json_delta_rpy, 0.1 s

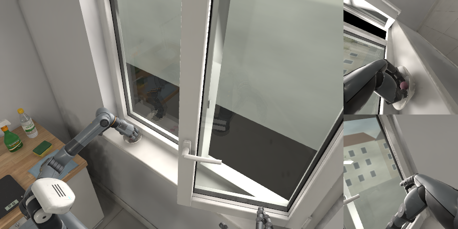R 395 -454 391, 74 58 -34, 67 -64 37, 96, tips 17 -13 122, 29 106 123, 6 107 125, -18 107 121. L 650 289 25, 44 3 -90, -19 98 -6, 11, tips 17 -28 123, 25 -62 125, 6 -50 124, -13 -50 121. Camera -6 -515 1127, 58 46 -68, 62 -78 0

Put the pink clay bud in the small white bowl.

{"left": {"grip": 0.11, "thumb": {"thumb_x": -0.5, "thumb_y": 3.0, "thumb_z": 0.5}, "index": {"index_x": 0.0, "index_y": -2.6, "index_z": 0.5}}}
